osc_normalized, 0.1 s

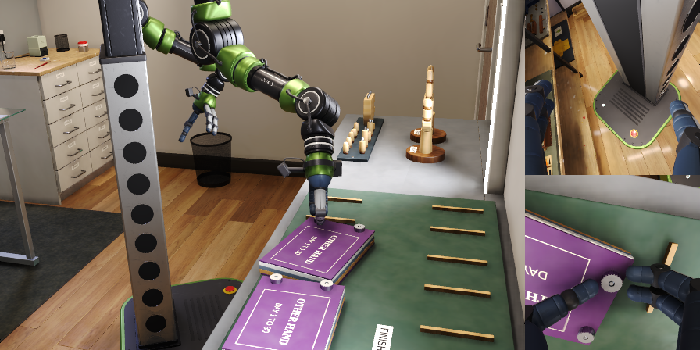R 247 -613 52, 0 1 -100, 27 96 1, 27, tips 0 -22 129, 12 22 131, -12 22 131. L 79 134 35, -36 -61 -70, -58 74 -35, 126, tips 0 75 145, 12 -74 147, -12 -74 147. Base. Camera -107 -1707 612, 20 91 -37, 97 -23 -4

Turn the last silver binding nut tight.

[-0.002, 0.002, -0.010, 0.016, -0.002, -0.002, 0.57, 0.000, 0.000, 0.000, 0.000, 0.000, 0.000, 0.000, 0.000, 0.000, 0.000, 0.000, 0.000, 0.000, 0.000, 0.000, -1.00, 0.000, 0.000, 0.000, 0.000, 0.000, 0.000, 0.000, 0.000, 0.000, 0.000, 0.000, 0.000]
